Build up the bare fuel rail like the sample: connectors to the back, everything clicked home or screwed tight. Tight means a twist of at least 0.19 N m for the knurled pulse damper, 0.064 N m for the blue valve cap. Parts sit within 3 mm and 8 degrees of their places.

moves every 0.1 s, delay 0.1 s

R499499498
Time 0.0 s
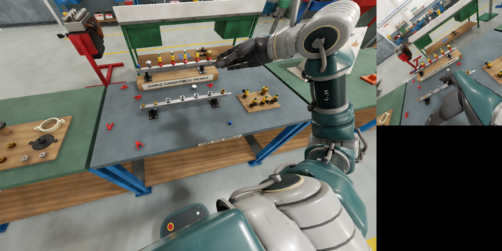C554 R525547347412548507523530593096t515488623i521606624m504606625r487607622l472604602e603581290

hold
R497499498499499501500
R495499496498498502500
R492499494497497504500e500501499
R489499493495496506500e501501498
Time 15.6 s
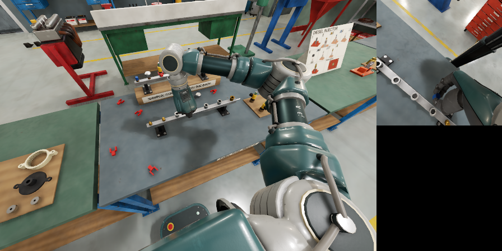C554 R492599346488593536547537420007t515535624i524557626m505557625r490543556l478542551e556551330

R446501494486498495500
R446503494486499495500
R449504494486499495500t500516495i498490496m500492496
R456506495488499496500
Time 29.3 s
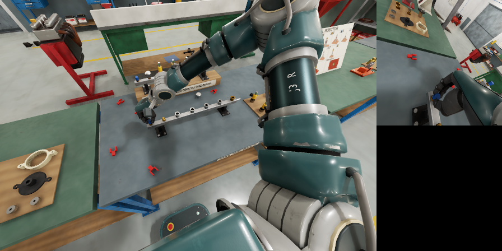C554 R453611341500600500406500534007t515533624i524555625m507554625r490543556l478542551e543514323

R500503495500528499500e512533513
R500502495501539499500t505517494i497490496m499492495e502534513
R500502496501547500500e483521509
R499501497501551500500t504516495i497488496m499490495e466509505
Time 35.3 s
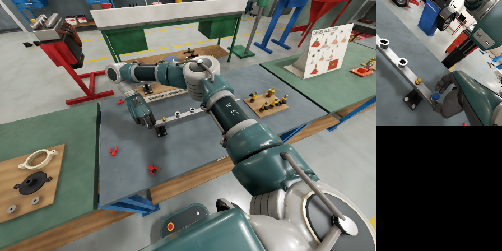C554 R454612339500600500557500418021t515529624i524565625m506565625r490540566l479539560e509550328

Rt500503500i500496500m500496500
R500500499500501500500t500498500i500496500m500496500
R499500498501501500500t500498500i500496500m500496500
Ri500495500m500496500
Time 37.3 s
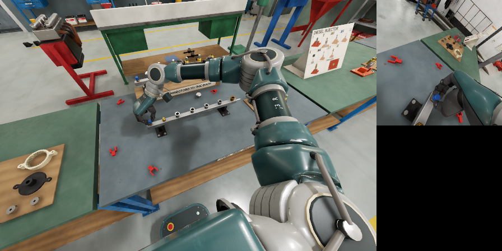C554 R453611340500600501405500468006t512531624i524553626m506552625r490541558l478541552e552541330

R501502495500533500500t508519494i498490496r500501498l500501499e498460493
R502503495501530499500
R502503495500527499500e487466493
R502503495500525499500m499492496r499502499e492483496
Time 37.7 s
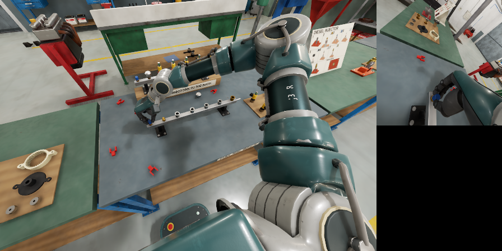C554 R453611341499600501401499514006t513532624i525553626m506553625r490542556l478542551e549524326

R501503494500524499500e499503501
R501503494500526499500e504521506
R500503495500535499500t508517495i496489495e503538510
R499502495501545499500e492536511
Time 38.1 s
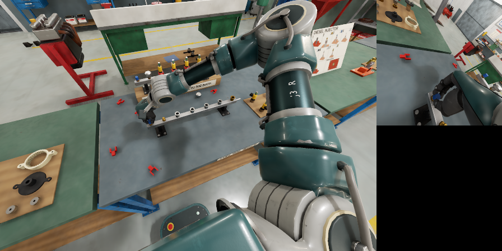C554 R453612340500600500414500551005t513533623i525554626m505553625r489543556l478542551e550531328

R499501496501551500500e473521508
R499501496501553500500t506515495i496485494e459508505
R499501496501553499500e454506503
R499501497501553499500e450505500
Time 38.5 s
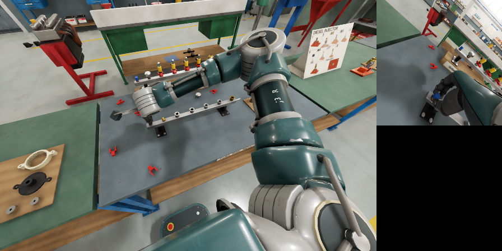C554 R454612340499600499473500596006t516533624i523556626m505552625r489543556l478542551e536537331

R499500497501554499500e448502496
R498500497501554499500
R498499497501554499500e458513494
R498500498501552500500t503516495m501494497e464510493
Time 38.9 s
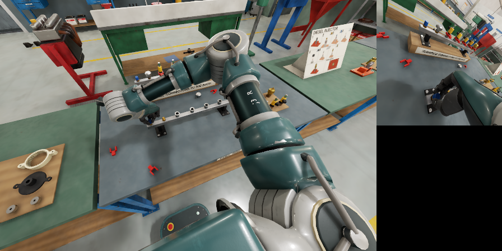C554 R454612340499600500551501586005t517533624i523556626m505551624r489543556l478542551e517539329

R498500498501543499500e472500492
R498499498500532499500e478493492
R498499499500519500500t501516494m500495497e486491494
hold
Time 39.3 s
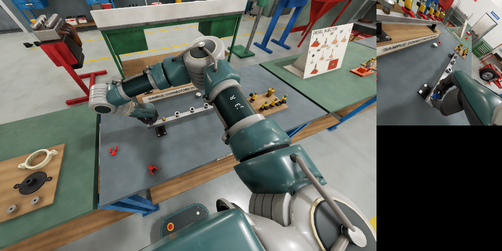C554 R454612340500600499590500544006t517533624i523556627m506551624r489543556l478542551e508538326

hold
hold
R498499500501497500500t500509498i499491497m500497499
R498499500501494500500t500501500i500499500m500499500
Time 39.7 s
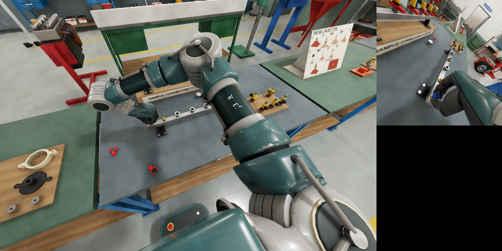C554 R454612340500600499591500542006t517533624i523556627m506551624r489543556l478542551e508537326

R498499500500491500500t500499500i499501500m500501500
R498499500500488500500t500499500i499501500m500502500
R498500500500481499500t500498500i499502500m500502500
R498500500500472499500t500497500i500502500m500503500
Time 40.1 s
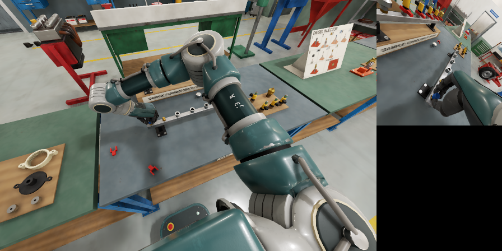C554 R454612340500600500584500555010t517531624i523559627m506553625r489543556l478542551e510536327

R499500500500459500500t499492500i500510498m500513500r500499502l500499501
R499500500500448500500t499494500i500511498m500516500r500498506l501498505e531483504
R499500499499443499500t499498500i500507499m500515500r500499504l500499503
R499499498499442499500t499502500i500501500m500504501r501497504l501499505e545489504
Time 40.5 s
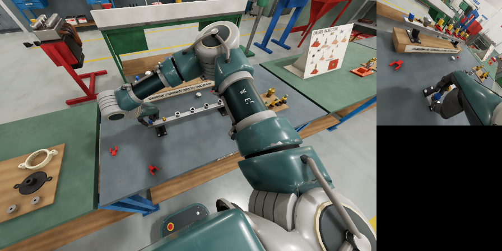C554 R454612340500600500534500594028t516524624i523568625m506567624r490541560l478540554e523530328

R499499498500441500500i500498500m500498501r501498504l501499504
R499500497500442500500e551497501
R500500497500445500500r500500502
R499500498499447500500r499500502l500500501e536497496
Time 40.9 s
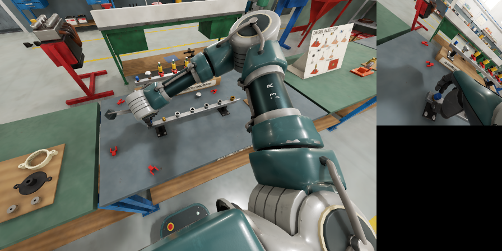C554 R453612340500600500451500587026t515526624i523567625m506567625r491539564l479539559e543528329

R499500499499456500500
R499499499500467500500r500501501e509487495
R500500499500474500500
R500499499500475500500
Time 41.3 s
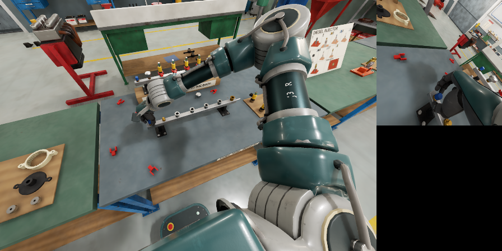C554 R453612340501600500410501544026t515526624i523567625m506567625r490540566l479539559e548524327

R499500499500475500500e506509502
R498499499500475501500
R499500498499473501500
R500499497499472500500
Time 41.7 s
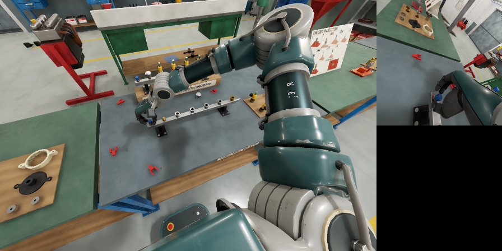C554 R453612340500600500400500509026t515526624i523567625m506567625r490540566l479539559e552532328

R499500497500472500500
R499499498500466500500
R499499498500458500500
R499500498500451500500e468524506
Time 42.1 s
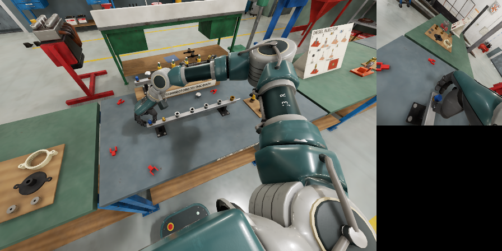C554 R453612340500600500407500463026t515526624i523567625m506567625r490540566l479539559e549546331

R499500498500446500500
R499499499500443500500e448512503
R500499499500442499500
R500498499500442499500e440501495
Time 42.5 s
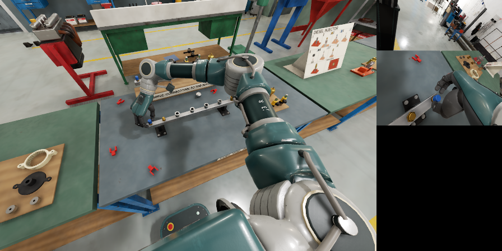C554 R453612339499600500462499407026t515526624i523567625m506567625r490540566l479539559e529552332

R500499499500442498500
R500499500501446498500
R501500500501457499500e467497491
R501499500501471499500
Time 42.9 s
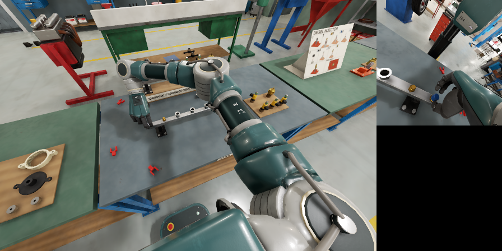C554 R454612339499600498541499409026t515526624i523567625m506567625r490540566l479539559e512551328

R501499500502486499500
hold
hold
hold
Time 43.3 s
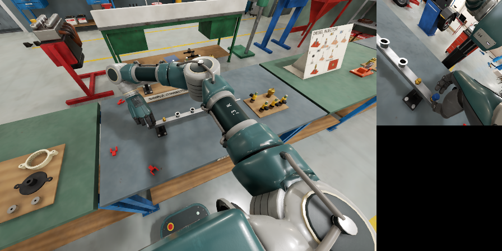C554 R454613339499600500558500418026t515526624i523567625m506567625r490540566l479539559e509551328

Rt500504500i501496500m500495500
R499499498500501500500
Rt500504500i500495500m500495500
R500500499500501500500t500504500i500495500m500495500
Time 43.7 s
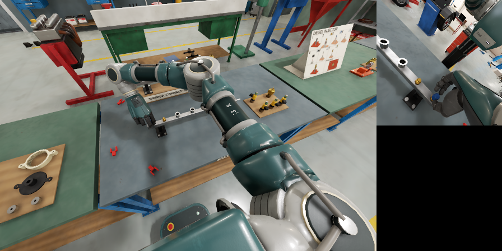C554 R454612339499600500557500418018t515530624i524563625m506562625r490540566l479539559e509551328

R500500499500502500500i500495500m500495500
Rt500499500i500495500m500494500
R500500498500501500500t500498500i500495500m500494500
R500500498501501499500i500494500m500494500
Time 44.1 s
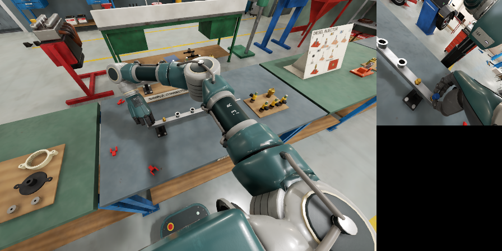C554 R454613339499600499555500417011t515530624i524557626m506555626r490540566l479539559e510551328

R499500498501502500500t500504499i499498499m500499499
Rt501512497i498496498m500497497r500500498l500500498
R500500499500501500500t502518495i498493497m499494496r500500497
R500499499500503500500t502518494i498491496m499493496r500500497l501500497
